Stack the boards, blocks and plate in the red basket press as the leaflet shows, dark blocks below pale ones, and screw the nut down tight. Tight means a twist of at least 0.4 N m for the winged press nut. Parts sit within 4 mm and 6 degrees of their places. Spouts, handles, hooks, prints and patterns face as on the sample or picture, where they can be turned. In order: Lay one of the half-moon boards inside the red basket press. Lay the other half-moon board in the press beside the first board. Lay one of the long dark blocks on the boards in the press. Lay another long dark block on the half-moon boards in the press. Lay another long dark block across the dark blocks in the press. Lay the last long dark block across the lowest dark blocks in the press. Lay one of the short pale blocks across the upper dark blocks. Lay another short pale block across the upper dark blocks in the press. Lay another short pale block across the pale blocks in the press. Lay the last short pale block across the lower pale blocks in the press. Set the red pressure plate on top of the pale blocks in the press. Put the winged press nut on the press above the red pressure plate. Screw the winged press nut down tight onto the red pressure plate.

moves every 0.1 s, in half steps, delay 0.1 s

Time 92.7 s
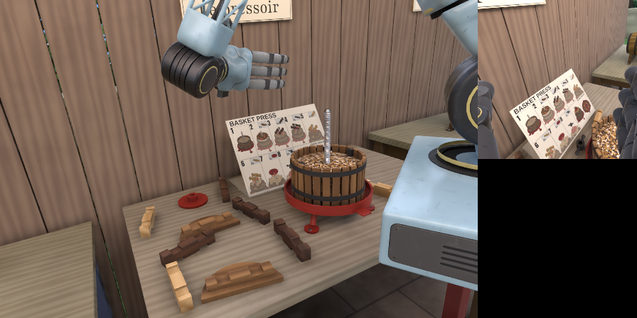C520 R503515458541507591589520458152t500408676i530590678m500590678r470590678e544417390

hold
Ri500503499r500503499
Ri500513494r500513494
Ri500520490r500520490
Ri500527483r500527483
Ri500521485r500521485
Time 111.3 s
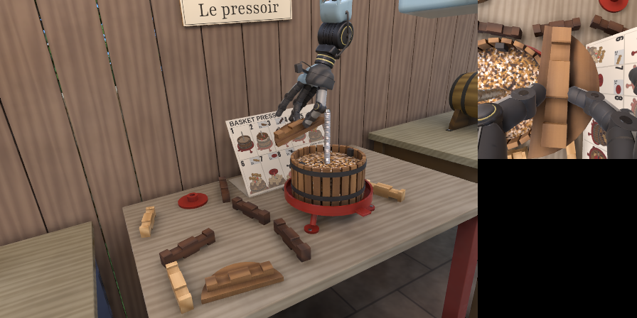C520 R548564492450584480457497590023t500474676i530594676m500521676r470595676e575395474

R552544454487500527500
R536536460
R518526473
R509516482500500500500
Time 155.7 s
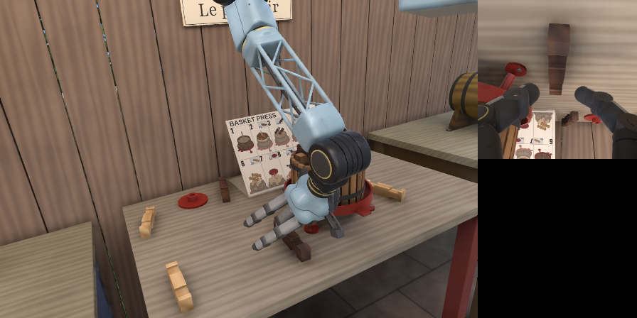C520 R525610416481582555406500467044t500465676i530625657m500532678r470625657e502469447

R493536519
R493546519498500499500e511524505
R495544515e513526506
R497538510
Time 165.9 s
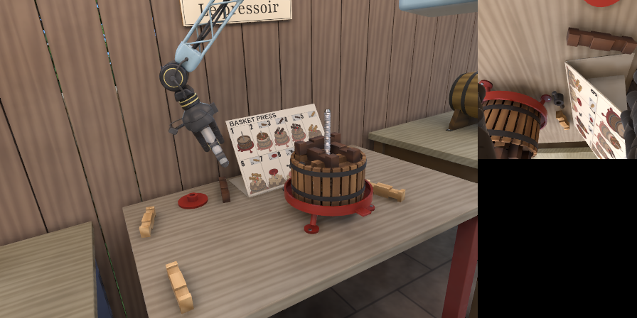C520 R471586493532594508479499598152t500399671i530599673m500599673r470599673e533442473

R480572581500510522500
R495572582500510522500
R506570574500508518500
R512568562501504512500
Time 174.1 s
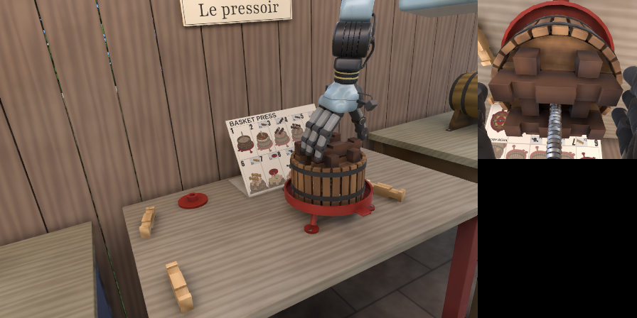C520 R562573460493598517410501457152t500400671i530592677m500596675r470592677e599398477

Rt500502501
Rt500503502
Rm500499500
hold
hold
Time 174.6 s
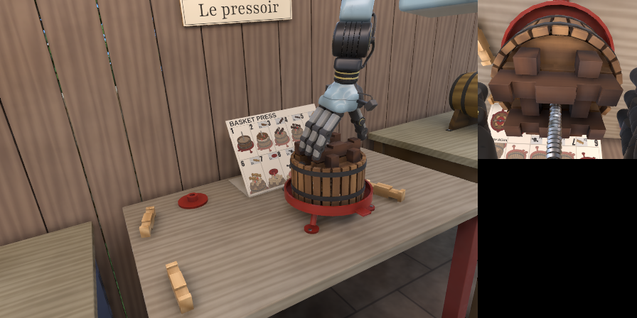C520 R562573460493598517410501457152t500402673i530595676m500595675r470595676e599398477

R499488497
R496476494
R483466485496506498500
R474464476493510496500
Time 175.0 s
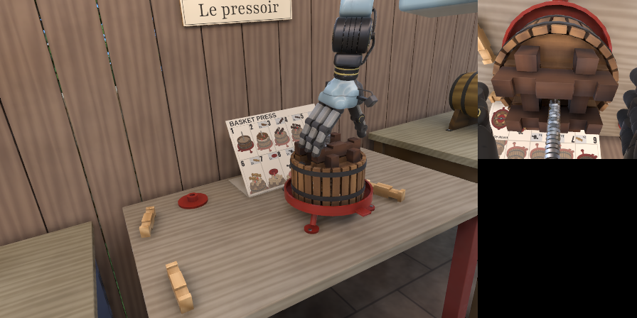C520 R561569458493599516409501458152t500402673i530595676m500595675r470595676e596393474

R471472477493510496500
R478484482495506497500
R489494490496504498500
hold
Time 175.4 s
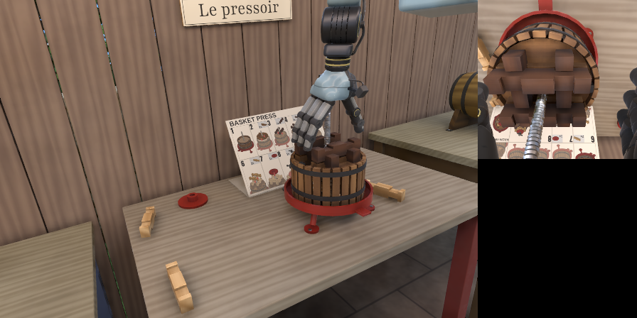C520 R556565454496599512407501464152t500402673i530595676m500595675r470595676e587387471

hold
R500500500
Re510502503
Rt500501500i500505498r500506498
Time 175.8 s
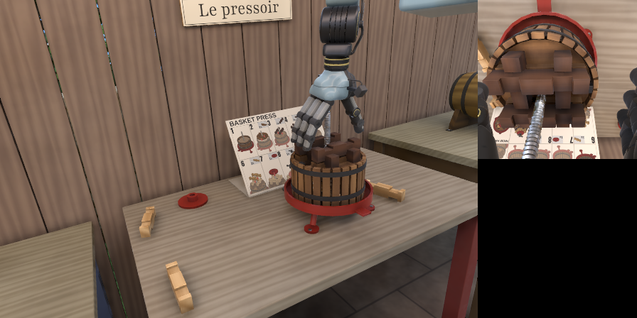C520 R556565454496599512407501463152t500402673i530595676m500595675r470595676e588387471

Rt500503501i500514493m500498501r500514493
Rt500504502i500520488m500496502r500517490
Rt500504502i500521487m500496503r500520487
Ri500517488m500497502r500518487
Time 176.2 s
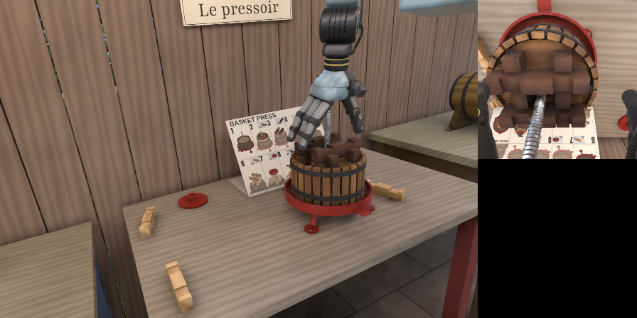C520 R556565454496599512407501464152t500406675i530618662m500592677r470618663e588387471

hold
hold
hold
R478498485494508499500t500502500m500498500
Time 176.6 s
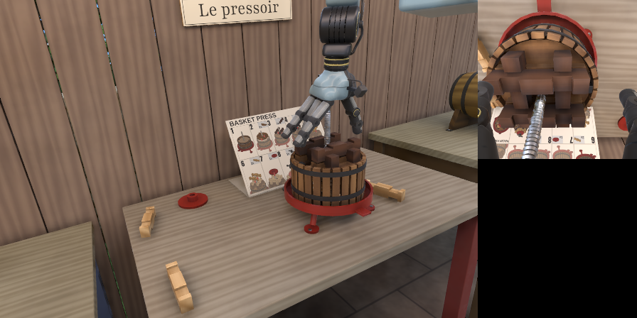C520 R556565454496599512407501464152t500408676i530624657m500591678r470625657e588387471

R459496471487516496500t500505500m500494500
R452498467483518494500t500508503i500499501m500487504r500499501
R455500469483520494500t500501500i500500499m500499500r500500499e410486474
R461502472482520496500t500503501i500499500m500495501r500499500e422492477
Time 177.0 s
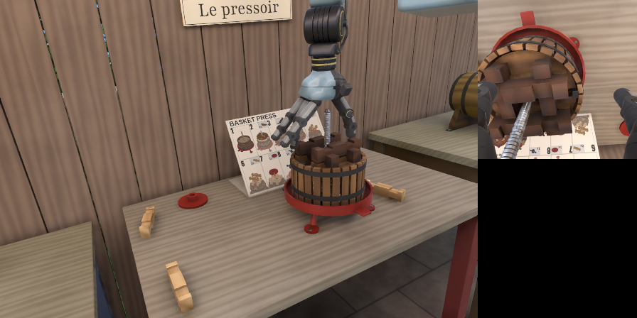C520 R546564446501600500402501478147t500413677i530623658m500583680r470623659e571384467

R461504474484520496500t500497499i500501499m500505498r500501499e421494474
R463506475486518497500t500503501i500501500m500496501r500503497e427496473
R468506480487516498500t500499499i500501500m500503499r500503497e440500477
R474506485489514499500m500502499r500505496e471506495
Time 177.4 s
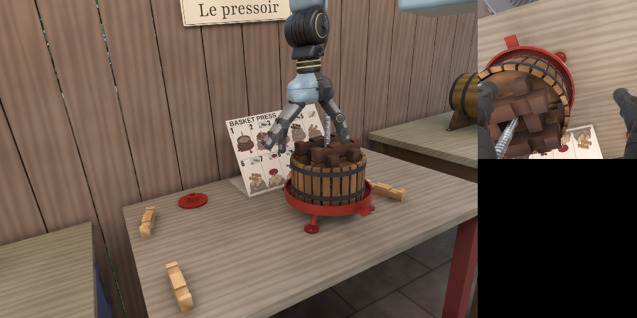C520 R539566442502600490401501489145t500414677i530625657m500582680r470620661e557383462

R476506486491512500500r500503497
R477508484489512499500
R474508480489514499500i500501499r500505496
R474506480488514501500r500505496
